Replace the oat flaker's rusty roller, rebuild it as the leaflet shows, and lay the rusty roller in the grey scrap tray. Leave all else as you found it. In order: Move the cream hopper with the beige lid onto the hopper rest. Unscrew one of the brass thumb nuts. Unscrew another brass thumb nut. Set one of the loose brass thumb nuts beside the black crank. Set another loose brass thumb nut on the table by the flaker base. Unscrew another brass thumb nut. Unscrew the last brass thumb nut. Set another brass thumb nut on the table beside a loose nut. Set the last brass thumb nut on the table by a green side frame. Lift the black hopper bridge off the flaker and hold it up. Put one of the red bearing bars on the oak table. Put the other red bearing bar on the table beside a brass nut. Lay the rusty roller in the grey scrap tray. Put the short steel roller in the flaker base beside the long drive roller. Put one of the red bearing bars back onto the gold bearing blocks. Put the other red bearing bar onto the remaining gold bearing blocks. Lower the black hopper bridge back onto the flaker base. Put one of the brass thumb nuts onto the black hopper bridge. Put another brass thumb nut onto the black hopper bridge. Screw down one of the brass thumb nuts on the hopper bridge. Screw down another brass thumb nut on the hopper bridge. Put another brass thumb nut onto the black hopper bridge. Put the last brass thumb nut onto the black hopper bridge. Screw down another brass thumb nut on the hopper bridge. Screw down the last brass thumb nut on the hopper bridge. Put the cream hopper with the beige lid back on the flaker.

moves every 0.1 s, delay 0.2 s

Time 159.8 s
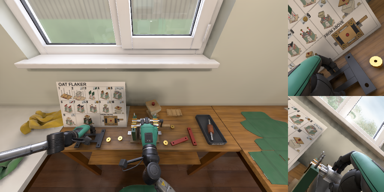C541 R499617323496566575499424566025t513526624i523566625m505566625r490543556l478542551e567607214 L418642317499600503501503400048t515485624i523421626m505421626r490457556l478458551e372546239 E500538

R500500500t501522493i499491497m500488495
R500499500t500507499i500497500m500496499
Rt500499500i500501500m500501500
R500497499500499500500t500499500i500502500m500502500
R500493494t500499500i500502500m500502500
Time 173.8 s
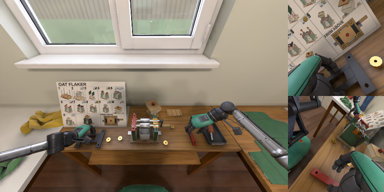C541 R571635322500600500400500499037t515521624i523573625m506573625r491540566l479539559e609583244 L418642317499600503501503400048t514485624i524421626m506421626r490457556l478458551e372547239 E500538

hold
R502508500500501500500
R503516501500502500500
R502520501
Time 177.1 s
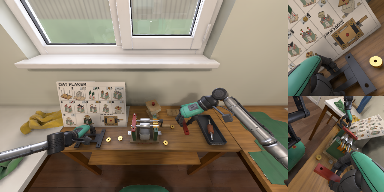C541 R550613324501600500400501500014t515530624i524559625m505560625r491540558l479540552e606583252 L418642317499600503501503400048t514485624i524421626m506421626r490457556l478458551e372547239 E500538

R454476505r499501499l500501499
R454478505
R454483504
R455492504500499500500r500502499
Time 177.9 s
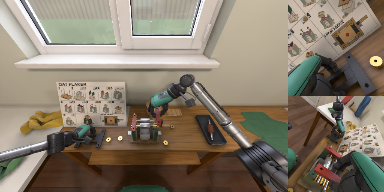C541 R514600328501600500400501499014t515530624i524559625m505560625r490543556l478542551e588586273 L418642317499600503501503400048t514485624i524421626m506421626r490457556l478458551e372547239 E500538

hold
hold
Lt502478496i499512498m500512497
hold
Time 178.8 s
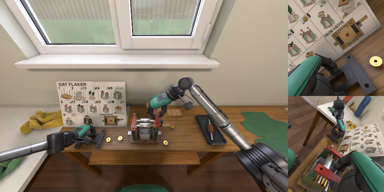C541 R514603328500600500400500499014t515530624i524559625m505560625r490543556l478542551e587587272 L418642317499600503501503400048t514485624i523422625m506421626r490457556l478458551e372547239 E500538

R499505500500501501500
R500505500
R500505500
R500506500
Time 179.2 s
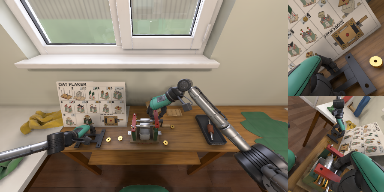C541 R514605328499600499400499500014t515530624i524559625m505560625r490543556l478542551e587588271 L418642317499600503501503400048t514485624i523422625m506421626r490457556l478458551e372547239 E500538

R500506500t503526490i497486494m500488495
R500506500
R500505500
R500505500
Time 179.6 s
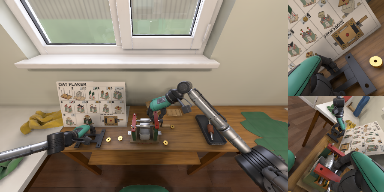C541 R514608328498600499400498501014t515530624i524559625m506560625r490543556l478542551e587588270 L418642317499600503501503400048t514485624i523422625m506421626r490457556l478458551e372547239 E500538

R501506500
R501506500
R500505500
R500505500
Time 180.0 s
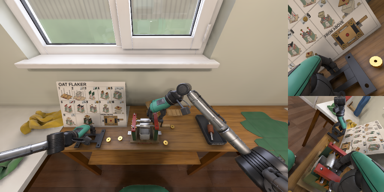C541 R514610328498600499400498501014t515530624i524559625m506560625r490543556l478542551e587589269 L418642317499600503501503400048t514485624i523422625m506421626r490457556l478458551e372547239 E500538

R500506500
R500506500
R500505500
R500505500
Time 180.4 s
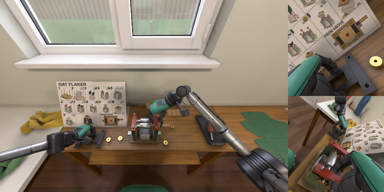C541 R514613328498600499400498501014t515530624i524559625m506560625r490543556l478542551e587590268 L418642317499600503501503400048t514485624i523422625m506421626r490457556l478458551e372547239 E500538

R500504500
hold
hold
Rt501514496i499493497m500494497 L500492500
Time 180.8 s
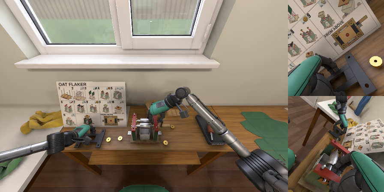C541 R513615328498600499400498501014t515530624i524559625m506560625r490543556l478542551e587590268 L418642318499600503501503400048t514485624i523422625m506421626r490457556l478458551e372547239 E500538

Rt501500500i500499500m500499500 L501483501
R500500500t500499500i500501500m500501500 L506471501
R500499500t500499500i500502500m500502500 L513463502
R501494500t500499500i500502500m500503500 L523459504
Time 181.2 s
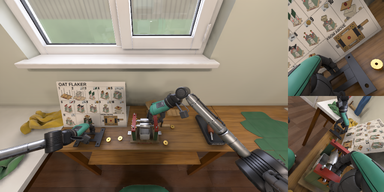C541 R513615328498600499400498501016t515529624i524560625m506560625r490543556l478542551e587590268 L418637318499600503501503400048t514485624i523422625m506421626r490457556l478458551e371545238 E500538

R501487500t500498500i500503500m500503500 L532459504
R500479500t500493500i500508500m500508500r500498504l500498503 L539461505
R501474499500501500500t500495500r500499503l500499503 L542464505
R510472497500507499500t500497500r500498507l501498506e506496500 L544467505e508513531
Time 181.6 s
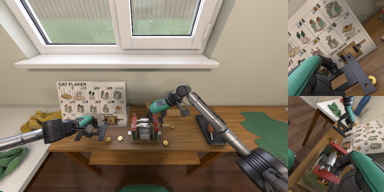C541 R514611328498600499400498501022t515527624i524563625m506564625r490543556l478542551e587589268 L429620319499600503501503400048t514485624i523422625m506421626r490457556l478458551e371542237 E500538

R522472495500515499500l500500504 L546469505
R532477492500519500500r500500504 L548471506
R538482491500520500500r500500502l500500502 L549473505
R541486490499520499500r500500502 L549475506
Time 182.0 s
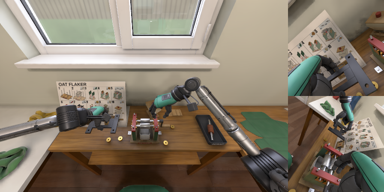C541 R522599326499600500402499519032t515523624i524570625m506570625r490541563l478540557e594587266 L451605322500600503501503400048t514485624i523422625m506421626r490457556l478458551e376550255 E500538

R541489490499520499500 L550477507e533514550
R541492490500519499500r500500502l500500501 L551480506e539510550
R540493490500519499500t500501500 L552482506e544506547
R533495491500515499500l501499501 L553487506501500500500
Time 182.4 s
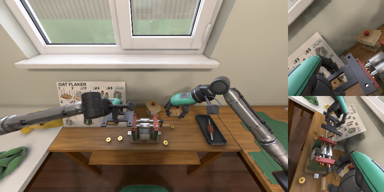C541 R537594322499600500410499544032t515523624i524570625m506570625r490541565l478540558e603585256 L469596324500600503501503400048t514485624i523422625m506421626r490457556l478458551e386555270 E500538

R523496494500510499500e508496481 L553493506
R511499497499505499500 L546509505
L536523505
L520529503
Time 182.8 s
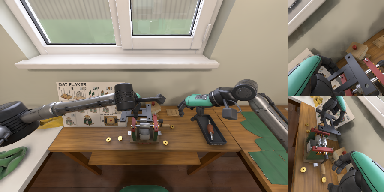C541 R549592319500600500420500560032t515523624i524570625m506570625r490541566l479539559e610582244 L491592327500600503501503400048t514485624i523422625m506421626r490457556l478458551e405558288 E500538

L507526500
L500515499
hold
L499500500
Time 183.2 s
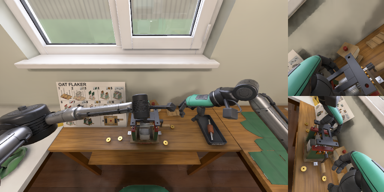C541 R550592319500600500421500561032t515524624i524570625m506570625r490541566l479539559e610582244 L499603328499600503501503400048t514485624i523422625m506421626r490457556l478458551e415564291 E500538

hold
L500500500
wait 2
L500501500
L500503500
L500505499
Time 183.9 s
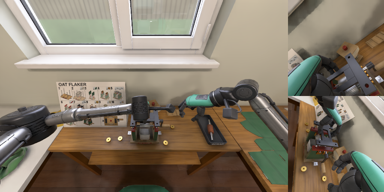C541 R550592319500600500421500561032t515524624i524570625m506570625r490541566l479539559e610582244 L499604328500600504501504400048t514485624i523422625m506421626r490457556l478458551e415564291 E500538

L499505499
L499506500
L500506500
L500505500
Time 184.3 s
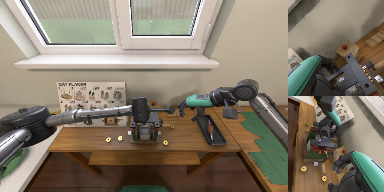C541 R550592319500600500421500561032t515524624i524570625m506570625r490541566l479539559e610582244 L498606328500600504501504400048t514485624i523422625m506421626r490457556l478458551e414565290 E500538

L500505500
L500505500
L500505500e500499501
L500505499
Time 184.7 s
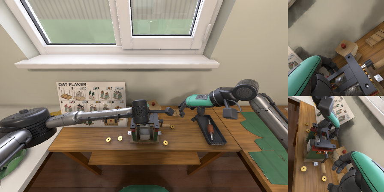C541 R550592319500600500421500561032t515524624i524570625m506570625r490541566l479539559e610582244 L498608328500600504501504400048t514485624i523422625m506421626r490457556l478458551e414566290 E500538

L500506500
L500506500
L500505500
L500504499
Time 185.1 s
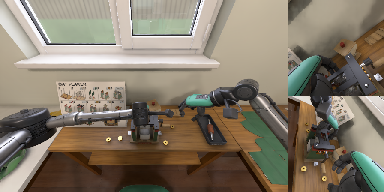C541 R550592319500600500421500561032t515524624i524570625m506570625r490541566l479539559e610582244 L498610328500600504501504400048t514485624i523422625m506421626r490457556l478458551e414566290 E500538

L500503499
hold
hold
hold
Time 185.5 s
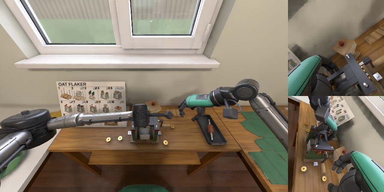C541 R550592319500600500421500561032t515524624i524570625m506570625r490541566l479539559e610582244 L499612328500600504501504400048t514485624i523422625m506422625r490457556l478458551e414567289 E500538

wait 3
L500501500
hold
hold
R497505499500502500500t500498500i500502500m500502500 L500500500t502483497i500508499m500509498
R492512497500505500500 Lt501494500i500503500m500503500
R484524494500510500500 L500499500t500501500i500499500m500499500
R478534491500514500500 Lt500501500i500499500
R475541489500516500500 L500498499t500501500i500498500m500498500
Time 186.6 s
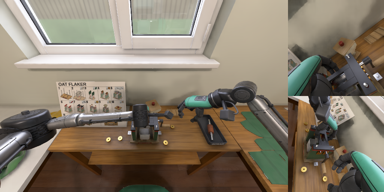C541 R548594319500600500423500563034t515522624i524571625m506572625r490541566l479539559e610583243 L498612328500600504501504400049t515486624i524422625m506421626r490457556l478458551e414567289 E500538

R474544489501517500500 L500496499t500502500i500498500m500498500
R475546489501517499500 L500487500t500505500i500494500m500494500r500501501l500501501
R477547490500517499500e474523477 L498477500500501500500r500501502l500501504
R482546492500517500500e473521476 L488472498500506501500i500497500m500497500r500502506l500501503
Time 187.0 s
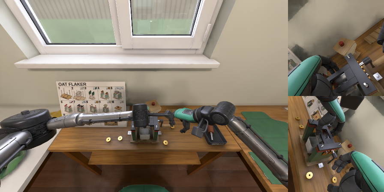C541 R538611315500600500439500579035t515522624i524572625m506572625r490541566l479539559e605589235 L499612328500600503501504400054t514488624i524419626m506419626r490457556l478458551e414567289 E500538

R486543494501515500500 L476475495499512501500r500501504l501501505
R492532496501509499500 L463485492499516500500t501500500r500503504l501501504
R497519498 L454496491499518500500r500502503l501501504
R500509499 L451506490499518500500r500501503e444481454
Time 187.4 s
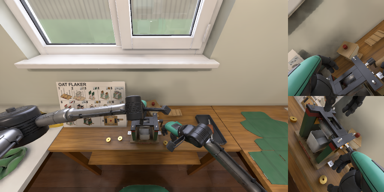C541 R530630312499600500459500591035t515522624i524572625m506572625r490541566l479539559e594598226 L494602327499600503492503400063t514492624i524414626m506414626r490459561l478460555e407562288 E500538

L452512490499518500500
L453517490499518500500l500500501
R501500500 L454521490499518500500r500499501
L456525491499519500500r500499501
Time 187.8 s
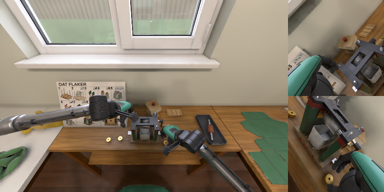C541 R529635311500600500462500592035t515522624i524572625m506572625r490541566l479539559e593599224 L474603322500600502466502406063t515492624i524414626m506414626r490461564l479461559e385555270 E500538

L458528492499519500500r500499501
L462533493499518500500r500500501
L467537494499518500500
L476540495500517500500
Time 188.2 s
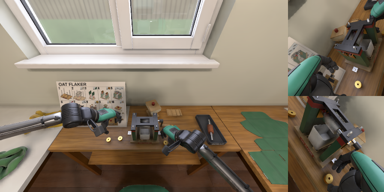C541 R530635311500600500462500592035t515522624i524572625m506572625r490541566l479539559e593599224 L455613318500600501442501419063t515492624i524414626m506414626r490460565l479461559e374547250 E500538

L485539497500515500500
L493531498500510500500
L498519500
L500509500
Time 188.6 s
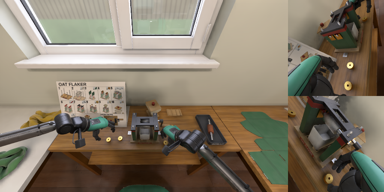C541 R530635311500600500462500592035t515522624i524572625m506572625r490541566l479539559e593599224 L445630316500600500424500435063t515492624i524414626m506414626r490460566l479461559e373548246 E500538

hold
hold
hold
hold
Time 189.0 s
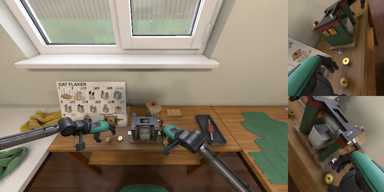C541 R530635311500600500462500592035t515522624i524572625m506572625r490541566l479539559e593599224 L444635316500600500422500438063t515492624i524414626m506414626r490460566l479461559e374549247 E500538

hold
L500499500
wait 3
R500507501 L501506500t500494500i500505500m500506500
R500515501 L501513499t500488500i500511500m500511500
R500519501 L501515498t500488500i500512500m500512500
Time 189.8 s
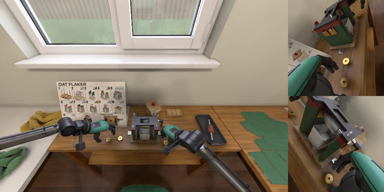C541 R530635311500600500462500592035t515522624i524572625m506572625r490541566l479539559e593599224 L444635316500600500422500438062t515492624i524415626m506415626r490460566l479461559e374549247 E500538

R500516500 L501513499t500497500i500501500m500502499
R500510500 L500510500t500491498i499504499m500505498r500499498l500500498
L500508499t500498500i500503500m500502500r500500501l501500500
L500505500t500497500i500505500m500503500r499500500
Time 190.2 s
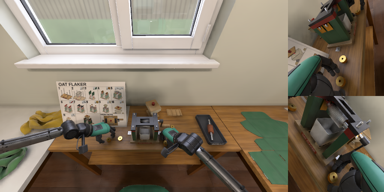C541 R529642311500600500462500592035t515522624i524572625m506572625r490541566l479539559e592599223 L444641316500600500422500438042t515482624i524424626m506425625r490460566l479461559e374552249 E500538

Ri500501500 Lt501490498i500508499m500507499r500500498l500500499
Lt500499500i500501500m500501500r500500501l500500501
Lt500502500i500498500m500499500r500500501l500500501
Rt500503500i500498500m500497500 Lt499503502i500501501m500500501
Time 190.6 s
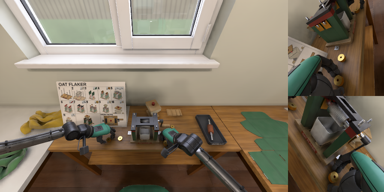C541 R529643312500600500462500592035t515522624i524572625m506572625r490541566l479539559e592599223 L444643316500600500422500438027t516473623i523431625m506431624r490460564l479461558e375553249 E500538

Rt500505500i500496500m500495500 Lt500498501i500504500m500504501
Rm500495500 Li500505500
Rt500504500i500496500m500495500 Lt500494500i500506500m500505500
Rt500504500i500496500m500495500 Lt500495500i500505500m500506500
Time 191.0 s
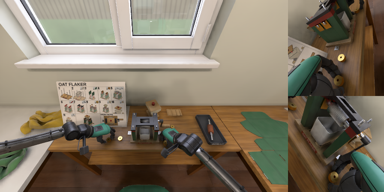C541 R529643312500600500462500592029t515525624i524570625m506569625r490541566l479539559e592599223 L444643316500600500422500438028t515475625i524432625m506432626r490460566l479461560e375553249 E500538

Rt500504500i500496500m500495500 Lt499495500i500505500m500506500
Rt500504500i500495500m500495500 Lt499500500i500501500m500505500
Rt500499500i500495500m500495500 Lt500498499i500502499m500501499
Rt500504499i499499500m500498499 Lt501490497i499505498m500504498r500500499l500500499
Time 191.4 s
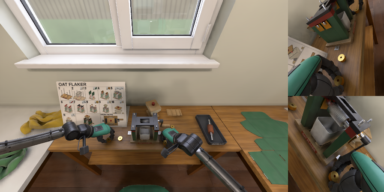C541 R529643312500600500462500592021t515529624i524566625m506563626r490541566l479539559e592599223 L444642316500600500422500438019t515471625i524436626m506438626r490460566l479461560e375553249 E500538

Rt501512497i499496499m500496498r500500497l500500498 Lt502482495i499509498m500506497r500500497l500500497
Rt502521493i498494497m500494496 Lt502478493i498511497m500509496l501500497
Rt502521493i499492497m499492496r500500497l501500497 Lr500500497
R500498500i499490497m499490496r500500497 L501498500i498512496m499509496r500500497l501499497
